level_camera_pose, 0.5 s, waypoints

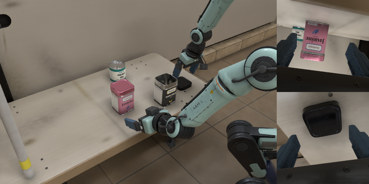R 208 628 995, -16 96 25, -83 0 -55, 94. L 7 628 701, -52 45 72, -81 0 -58, 94. Camera 942, 0 59 81, 100 0 0
R552657499484596525417500445094 L502657425448545572419500442094

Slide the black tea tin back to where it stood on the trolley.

R545631484490598517414500448094
